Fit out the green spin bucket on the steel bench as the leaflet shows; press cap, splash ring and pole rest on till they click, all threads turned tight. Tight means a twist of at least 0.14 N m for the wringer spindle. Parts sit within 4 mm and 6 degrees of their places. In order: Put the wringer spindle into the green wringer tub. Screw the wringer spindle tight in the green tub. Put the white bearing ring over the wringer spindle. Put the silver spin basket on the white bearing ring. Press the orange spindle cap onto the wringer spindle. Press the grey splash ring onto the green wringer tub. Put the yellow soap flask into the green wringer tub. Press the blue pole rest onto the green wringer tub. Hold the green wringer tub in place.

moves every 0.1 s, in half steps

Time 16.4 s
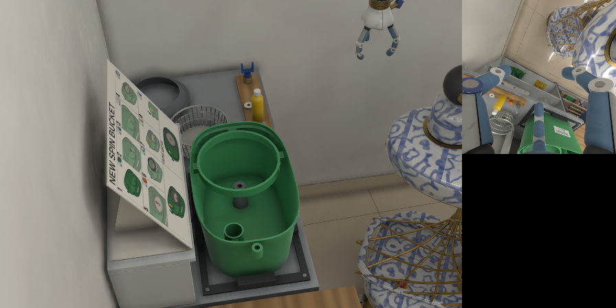C546 R593776616501600500519500402083t500445647i541523647m459523647e658690575

R459522428500462500500t500508500i490494500m510494500
R461522427498462501500t500509500i489494500m511494500
R459520428498464501500t500510500i489494500m511494500
R459520428498464501500t500512500i495497500m505497500
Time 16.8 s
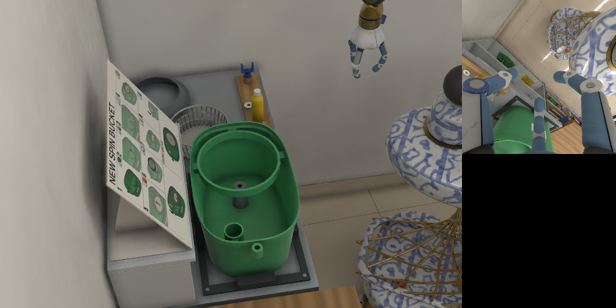C546 R584781601501600501546500411057t500456647i528517647m472517647e656689575

R459522428498464501500t500512500i496497500m504497500
R460520430498466501500t500512500
R461518432498466501500t500505499i491495498m509495498
R467516443498472501500t500516494i477487489m523487489
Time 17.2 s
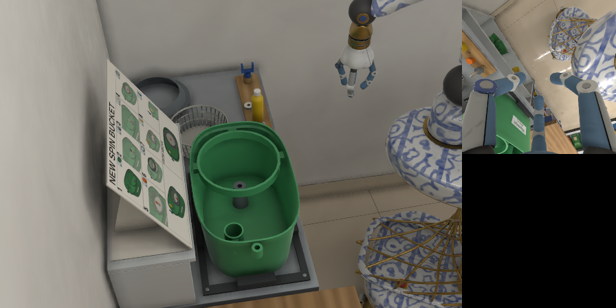C546 R576786585501600501568500427040t500468646i523513646m477513646e649689574

R475512459500480503500t500503499i497499499m503499499
R488506476498488501500t500500501i507504502m493504502
R496502491498494501500t500495503
hold
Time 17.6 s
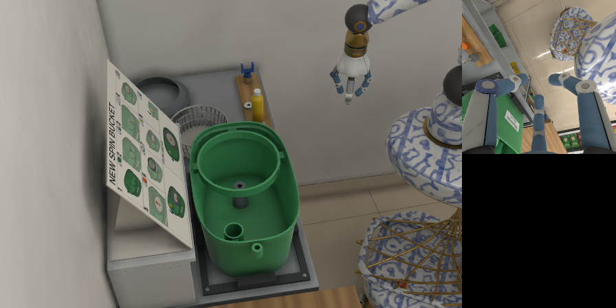C546 R573787581500600500574500432040t500471646i524514646m476514646e646689573

hold
hold
B502499502
B507496507
B513491514
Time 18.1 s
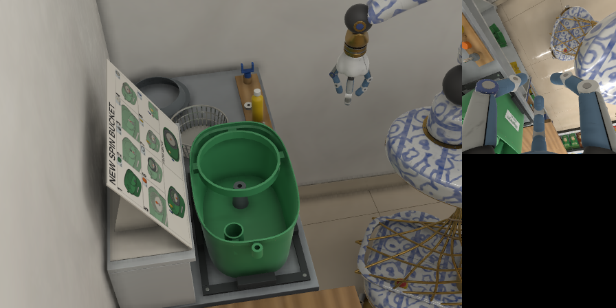C546 R573787581500600500574500433043t500471646i525515646m475515646e645689574

B519486520
B526483526
B532480532
B537477538
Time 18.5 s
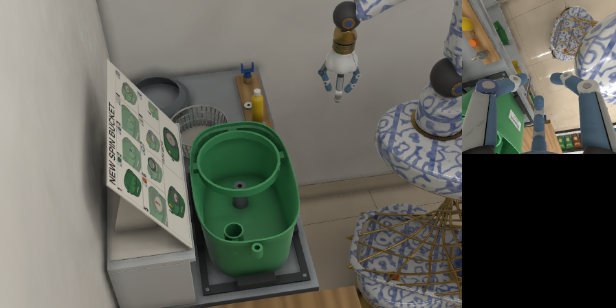C546 R564787585500600500579500439043t500471646i525515646m475515646e638689584

B540474542
B544472545
B547471547
B548470549
